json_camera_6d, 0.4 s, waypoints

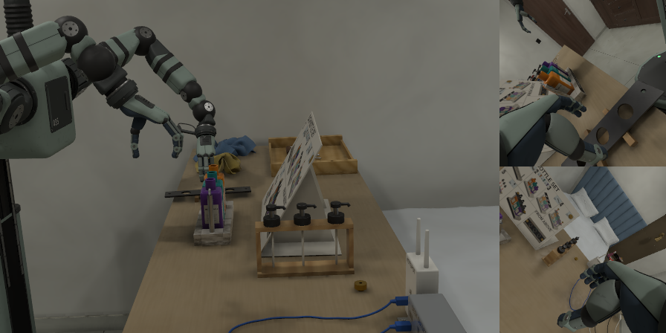R -183 -29 1293, 3 96 27, 100 -4 1, 65, tips 13 1 104, 18 78 105, 3 78 105, -10 78 102. L -138 25 1994, 4 97 26, -9 -25 96, 64, tips 12 -1 105, 20 -77 106, 5 -78 105, -8 -34 56. Base. Camera 603, -5 -97 -26
{"right": {"position": [-0.183, -0.029, 1.293], "rotation": [-0.016, -0.268, 0.963, 0.999, -0.038, 0.006], "gripper": 0.065, "thumb": [0.013, 0.001, 0.104], "index": [0.018, 0.078, 0.105], "middle": [0.003, 0.078, 0.105], "ring": [-0.010, 0.078, 0.102]}, "left": {"position": [-0.138, 0.025, 1.994], "rotation": [-0.995, 0.062, -0.075, -0.088, -0.252, 0.964], "gripper": 0.064, "thumb": [0.012, -0.001, 0.105], "index": [0.020, -0.077, 0.106], "middle": [0.005, -0.078, 0.105], "ring": [-0.008, -0.034, 0.056]}, "base": [0.000, 0.000, 0.000]}

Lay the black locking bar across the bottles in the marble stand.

{"right": {"position": [-0.184, -0.029, 1.293], "rotation": [-0.016, -0.269, 0.963, 0.999, -0.037, 0.006], "gripper": 0.065, "thumb": [0.013, 0.001, 0.104], "index": [0.018, 0.077, 0.105], "middle": [0.003, 0.078, 0.105], "ring": [-0.010, 0.078, 0.102]}, "left": {"position": [-0.130, 0.041, 2.000], "rotation": [-0.996, 0.061, -0.064, -0.077, -0.249, 0.965], "gripper": 0.064, "thumb": [0.013, -0.001, 0.104], "index": [0.020, -0.077, 0.106], "middle": [0.005, -0.078, 0.105], "ring": [-0.009, -0.034, 0.056]}, "base": [0.000, 0.000, 0.000]}
